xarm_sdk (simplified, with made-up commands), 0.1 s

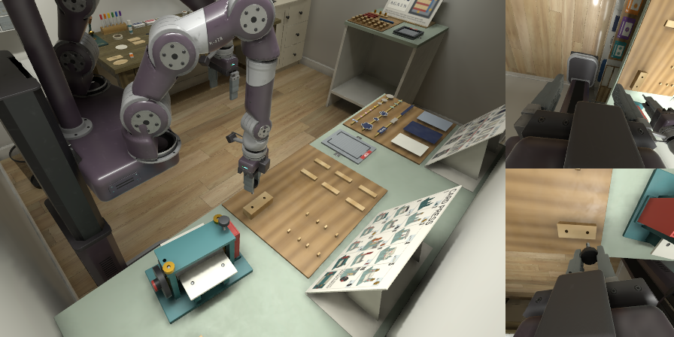R 281 -326 994, 0 1 -100, -96 -27 0, 28. L 413 -42 1147, 0 0 -100, 0 -100 0, 94. Base. Camera -198 -769 1679, 53 49 -69, 71 -70 5
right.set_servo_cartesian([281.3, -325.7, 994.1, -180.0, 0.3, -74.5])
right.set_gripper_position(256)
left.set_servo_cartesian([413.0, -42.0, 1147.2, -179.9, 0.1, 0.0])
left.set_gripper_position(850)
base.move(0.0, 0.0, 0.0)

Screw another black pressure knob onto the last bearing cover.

right.set_servo_cartesian([275.1, -326.0, 994.1, -181.5, 0.6, -74.5])
right.set_gripper_position(169)
